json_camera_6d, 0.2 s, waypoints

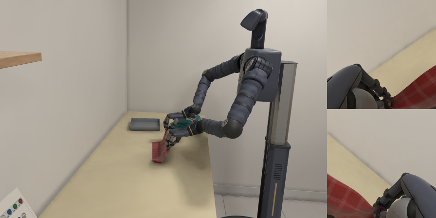R 22 126 2043, -48 86 20, -88 -45 -15, 0, tips 14 38 124, 21 50 126, 6 48 125, -13 47 122, -28 49 109. L 30 203 1741, -47 86 19, 88 45 15, 0, tips 18 -40 124, 23 -53 126, 3 -46 124, -13 -47 122, -28 -49 109. Base. Camera 726, 3 -97 -24
{"right": {"position": [0.022, 0.126, 2.043], "rotation": [0.043, 0.246, -0.968, -0.877, -0.454, -0.154], "gripper": 0.000, "thumb": [0.014, 0.038, 0.124], "index": [0.021, 0.050, 0.126], "middle": [0.006, 0.048, 0.125], "ring": [-0.013, 0.047, 0.122], "little": [-0.028, 0.049, 0.109]}, "left": {"position": [0.030, 0.203, 1.741], "rotation": [-0.045, -0.244, 0.969, 0.880, 0.449, 0.154], "gripper": 0.000, "thumb": [0.018, -0.040, 0.124], "index": [0.023, -0.053, 0.126], "middle": [0.003, -0.046, 0.124], "ring": [-0.013, -0.047, 0.122], "little": [-0.028, -0.049, 0.109]}, "base": [0.000, 0.000, 0.000]}

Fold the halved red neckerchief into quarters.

{"right": {"position": [0.051, 0.148, 2.050], "rotation": [0.043, 0.245, -0.969, -0.875, -0.459, -0.155], "gripper": 0.000, "thumb": [0.019, 0.068, 0.111], "index": [0.019, 0.031, 0.116], "middle": [0.005, 0.040, 0.121], "ring": [-0.013, 0.048, 0.122], "little": [-0.028, 0.049, 0.109]}, "left": {"position": [0.059, 0.226, 1.748], "rotation": [-0.043, -0.243, 0.969, 0.878, 0.454, 0.153], "gripper": 0.000, "thumb": [0.019, -0.068, 0.111], "index": [0.019, -0.032, 0.117], "middle": [0.004, -0.040, 0.121], "ring": [-0.013, -0.047, 0.122], "little": [-0.028, -0.050, 0.109]}, "base": [0.000, 0.000, 0.000]}
